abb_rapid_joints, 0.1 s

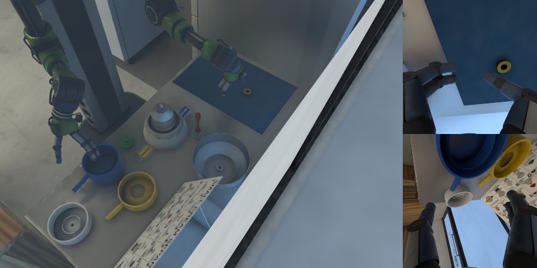R joints 21 -15 127 -37 -100 -46, 396 -436 943, 54 -36 -76, 80 51 32, 126, tips 0 -75 146, 12 74 147, -12 74 147. L joints -11 24 70 -38 -89 -97, 623 180 853, -1 -2 -100, 29 96 -2, 42, tips 0 31 130, 12 -29 131, -12 -29 130. Torso joints 677. Base. Camera 1004 -580 1844, -31 44 -85, 81 58 1
T_ROB_R: MoveAbsJ [21.5,-15.4,126.9,-37.2,-99.9,-45.9], vmax, fine, tool0;
T_ROB_R: g_MoveTo 126.1;
T_ROB_R: Set_thumb [0.0,-74.9,145.6];
T_ROB_R: Set_index [11.5,73.7,146.7];
T_ROB_R: Set_middle [-11.5,73.7,146.7];
T_ROB_L: MoveAbsJ [-11.1,24.1,70.0,-38.4,-89.4,-97.1], vmax, fine, tool0;
T_ROB_L: g_MoveTo 42.4;
T_ROB_L: Set_thumb [0.0,30.7,129.8];
T_ROB_L: Set_index [11.5,-29.1,130.5];
T_ROB_L: Set_middle [-11.5,-28.7,130.4];
Set_torso [676.9];
Set_base [0.0,0.0,0.0];

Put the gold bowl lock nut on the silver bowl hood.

T_ROB_R: Set_thumb [0.0,-74.8,145.6];
T_ROB_R: Set_index [11.5,73.6,146.8];
T_ROB_R: Set_middle [-11.5,73.6,146.8];
T_ROB_L: MoveAbsJ [-5.8,29.4,58.2,-39.6,-86.8,-89.6], vmax, fine, tool0;
T_ROB_L: g_MoveTo 42.6;
T_ROB_L: Set_thumb [0.0,30.8,130.0];
T_ROB_L: Set_index [11.5,-29.4,130.6];
T_ROB_L: Set_middle [-11.5,-29.0,130.4];
Set_base [-0.1,-0.1,0.0];
